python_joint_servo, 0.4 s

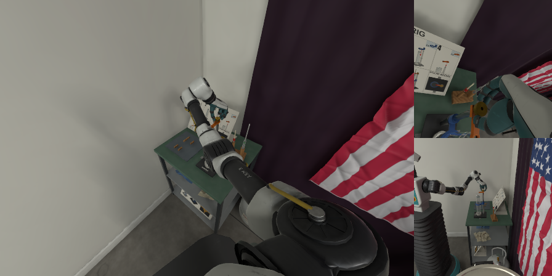R joints 58 13 54 -32 -108 76, 568 -453 368, 0 0 -100, -15 -99 0, 28, tips 13 24 125, 23 68 125, 6 68 125, -10 43 56, -22 42 51. Torso joints 449. Base. Head -33 42. Camera 64 -50 799, 62 -41 -67, -55 -84 0
arm.servo_j([1.018, 0.223, 0.949, -0.562, -1.894, 1.332])
arm.gripper.move(0.028)
arm.move_thumb(0.013, 0.024, 0.125)
arm.move_index(0.023, 0.068, 0.125)
arm.move_middle(0.006, 0.068, 0.125)
arm.move_ring(-0.010, 0.043, 0.056)
arm.move_little(-0.022, 0.042, 0.051)
torso.move(0.449)
base.move(0.000, 0.000, 0.000)
head.move(-0.582, 0.733)

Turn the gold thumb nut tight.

arm.servo_j([0.791, 0.351, 1.411, -0.171, -1.733, 0.658])
arm.gripper.move(0.031)
arm.move_thumb(0.013, 0.023, 0.124)
arm.move_index(0.024, 0.069, 0.125)
arm.move_middle(0.006, 0.069, 0.125)
arm.move_ring(-0.010, 0.042, 0.058)
arm.move_little(-0.022, 0.041, 0.052)
